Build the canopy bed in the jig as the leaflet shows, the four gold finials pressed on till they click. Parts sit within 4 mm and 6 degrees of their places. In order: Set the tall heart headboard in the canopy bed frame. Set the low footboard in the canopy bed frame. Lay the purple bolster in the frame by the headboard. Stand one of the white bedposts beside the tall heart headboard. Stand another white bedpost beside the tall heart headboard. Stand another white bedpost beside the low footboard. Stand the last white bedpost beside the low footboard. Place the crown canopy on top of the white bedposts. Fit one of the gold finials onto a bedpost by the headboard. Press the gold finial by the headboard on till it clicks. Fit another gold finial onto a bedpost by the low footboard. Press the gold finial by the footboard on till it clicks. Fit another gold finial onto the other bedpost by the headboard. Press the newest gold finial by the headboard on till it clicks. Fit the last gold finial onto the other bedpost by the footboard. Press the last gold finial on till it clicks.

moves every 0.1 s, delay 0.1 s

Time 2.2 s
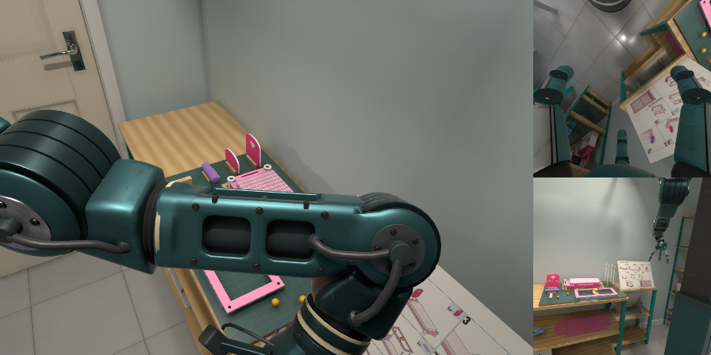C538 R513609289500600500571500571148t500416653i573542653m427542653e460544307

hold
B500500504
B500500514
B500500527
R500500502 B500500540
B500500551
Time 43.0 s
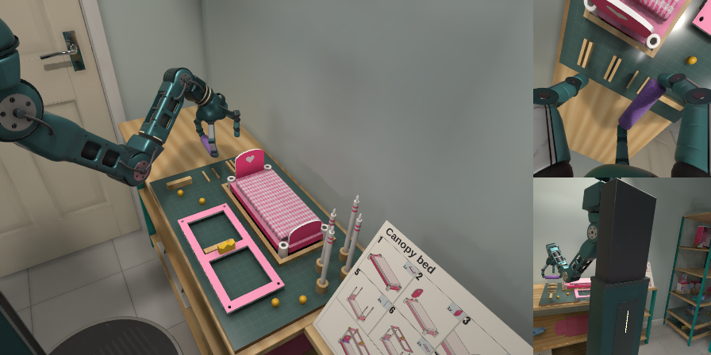C538 R467654499511599509409513460112t500437652i557533652m444532652e419636439

R516492487505521501500i493496501
R516496487505522501500m507496501
R516496487506522500500i492496501
R516496487506521499500
R515496487505521499500i492495501m508496501
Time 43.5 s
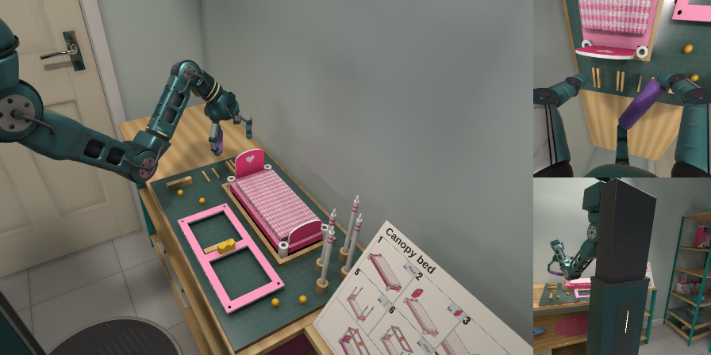C538 R476650491514598515401514502112t500437652i556533652m444532652e422635438

R515496487505521499500
R515496488505521498500i491495501m508495501
R515496488505521498500m509495501
R515495487505521497500i491495501
R515495487505522497500i490495501m510494501
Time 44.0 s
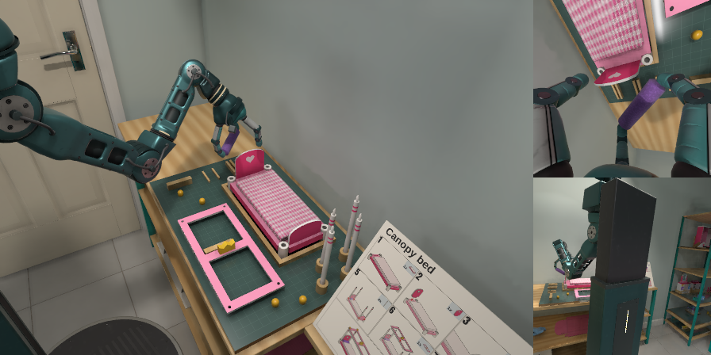C538 R485648484524596518410514542111t500437652i556532652m444532652e425634438

R515496488505522497500
R515496488504521496500
R515497488503521496500i489494500
R516499487502522496500m511494500
R516504488501522498500
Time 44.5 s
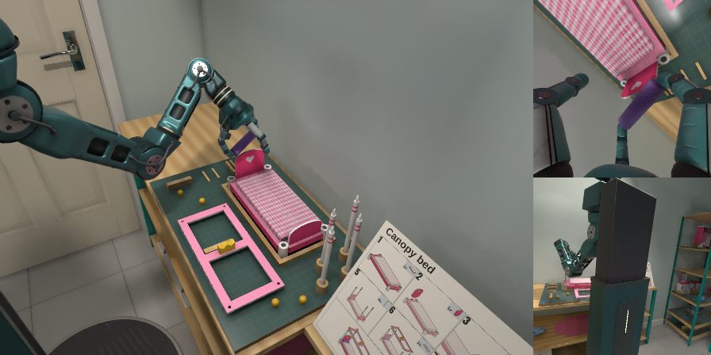C538 R494646477537592513437515576111t500437652i556532652m444532652e429631439

R512513492497516504500i489494500
R507521496495509510500
R504525499494504513500i488493500m512493500
R502525500494502513500
R500522501495500511500m512493501
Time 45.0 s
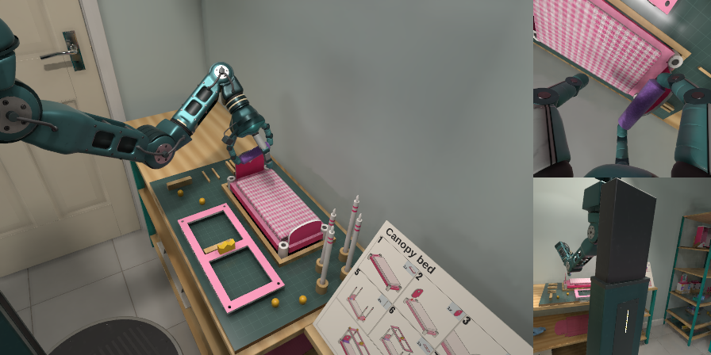C538 R498656474526597498452514587111t500437652i556532652m444532652e436623442

R500519500496500510500
R501516500496500509500i487493501m513493501
R501513501497500507500
R500510501498501505500
R500507500499501504500m514492500
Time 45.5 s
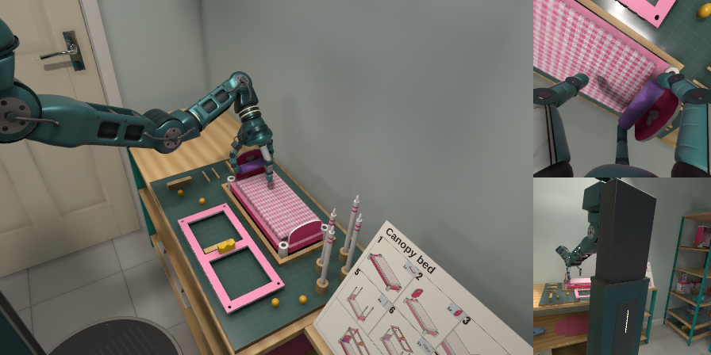C538 R498665474509599490451513586111t500437652i556532652m444532652e441614445

R500504500i486492500
hold
hold
Rm514492500
Ri485492500m515492500
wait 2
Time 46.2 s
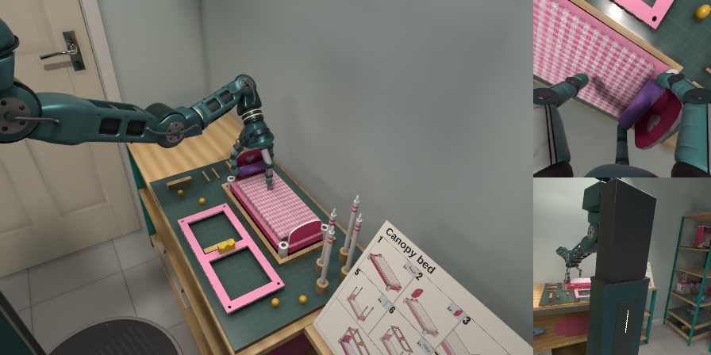C538 R498667474506599490451512586111t500437652i556532652m444532652e442613446

R500500501499499501500i485491500m515491500
R500500502
R500502503500499500500i484491500m516491500
R499506503
R498509503
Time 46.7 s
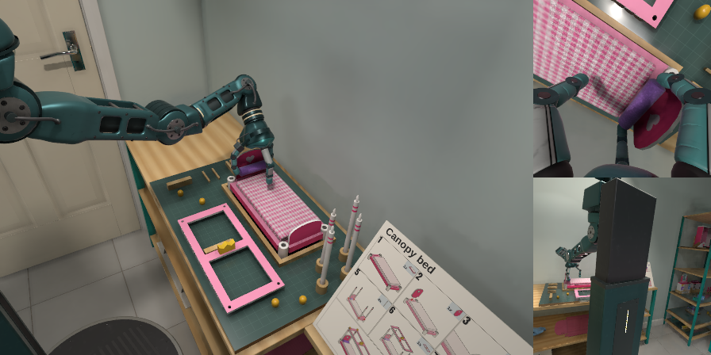C538 R498668475506599489450512586111t500437652i556532652m444532652e442611447

R498510503
R499510502i483490500m517490500
R500509501
R500506500
R500505500
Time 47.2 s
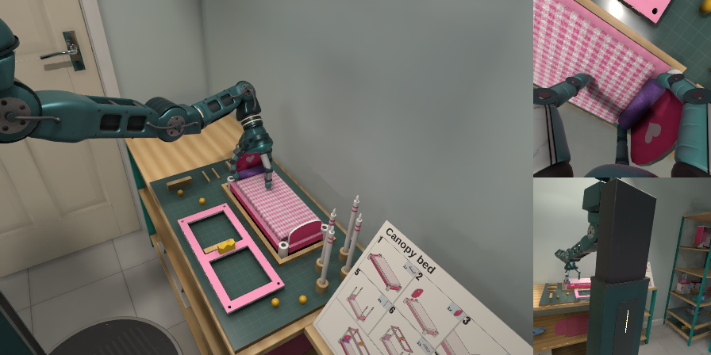C538 R497673476506599489450512586111t500437652i556532652m445532652e442610448

hold
Ri482490500m518490500
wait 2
Rt500494500i488493502m512493502
Rt500488500i494496503m506496503
Rt500488500i496498503m504498503
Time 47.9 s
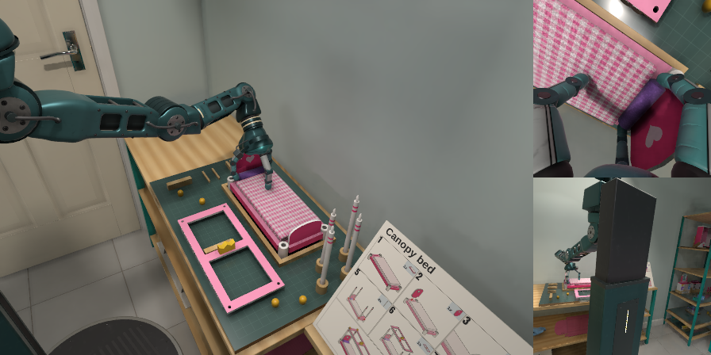C538 R497674476506599489450512586113t500434652i556532653m444532653e442610448

Ri498499503m502499503
Ri499499502m501499502
Ri500500501m499500501
Ri502501500m498501500
Ri503502499m497502499
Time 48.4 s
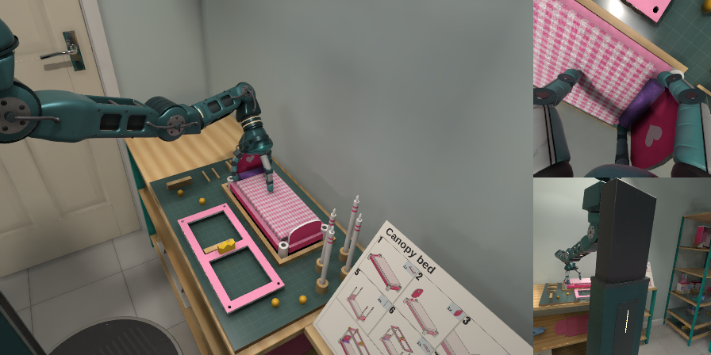C538 R497673476506599490450512586122t500425652i557533655m442533655e442610448

Ri504503499m496503499
Ri506503498m494503498
Ri505503498m493504497
R500499501i506503497m492504497
R500495500i506503497m492504497
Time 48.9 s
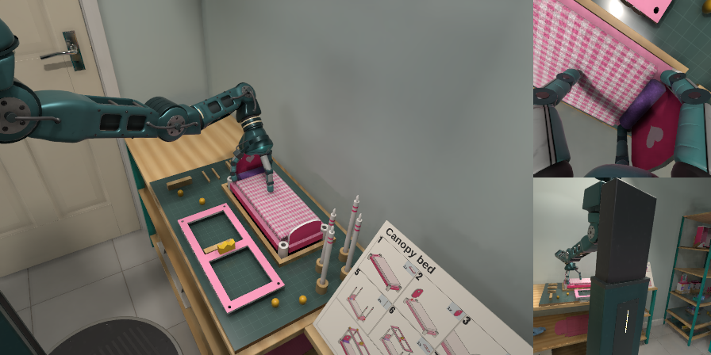C538 R497674475506599489450512586128t500425652i562536654m439535654e442610448

R501490498i502501499
R503484495m499501500
R504477493
R503480494m502499500
R501491497m502499500
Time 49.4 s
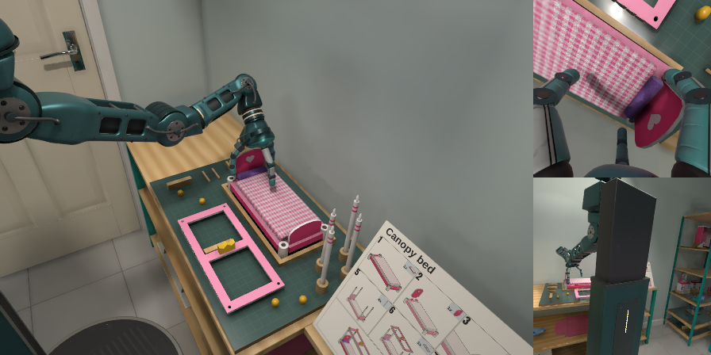C538 R499665473506599490450512586135t500424652i565538652m434538652e442613446

hold
hold
hold
hold
R501500500
hold
